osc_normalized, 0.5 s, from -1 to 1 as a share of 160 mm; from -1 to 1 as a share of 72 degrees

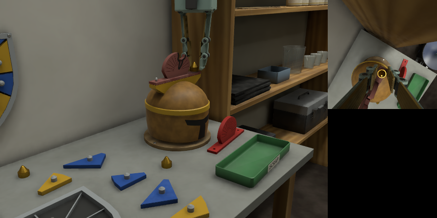R 708 437 239, 0 0 -100, -92 -39 -1, 33. Camera 49 1241 420, 68 -67 -32, -71 -71 -3

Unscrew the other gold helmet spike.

[-0.050, 0.003, -0.003, 0.002, 0.001, -0.605, 0.62]
